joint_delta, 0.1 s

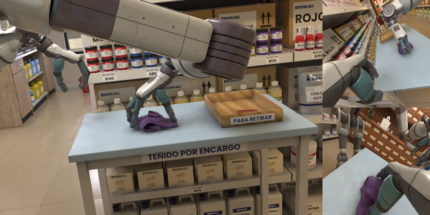R joints 76 49 -72 95 105 -79 -85, 596 -188 27, 0 0 -100, -54 84 0, 119, tips 21 -14 152, 30 130 154, 6 130 155. L joints 50 49 -36 129 51 -77 20, 576 141 146, 1 -1 -100, -80 59 -1, 45, tips 21 -25 153, 30 -91 155, 6 -91 154. Torso joints 510. Base. Camera -362 -808 406, 82 50 -28, 49 -87 -9

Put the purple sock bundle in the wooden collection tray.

R497498499497498501498500t500500500i500500500m500500500 L500500500500500500500501t500500500i500499500m500499500
